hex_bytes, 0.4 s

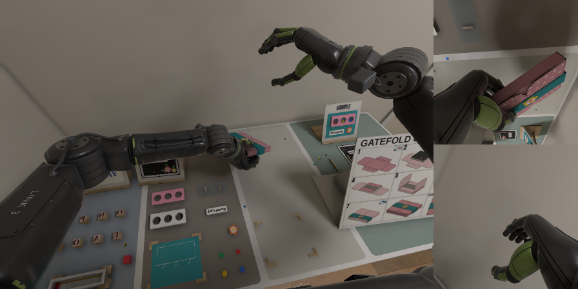R 126 208 421, -62 66 42, -39 -73 57, 60, tips 15 9 124, 21 85 126, 3 84 126, -12 85 121, -28 87 109. L 118 507 416, 71 29 64, 11 -95 31, 19, tips 16 -28 124, 21 -63 126, 4 -62 125, -13 -60 121, -28 -59 109. Base. Head -7 49. Camera 1423, 0 76 65, 100 0 0

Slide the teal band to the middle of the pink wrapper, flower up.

6F97FB81C76160C6F45F080080080080080080080080080080080080080080080091062CA09812885A69F49800800800800800800800800800800800800800800800800800800800800
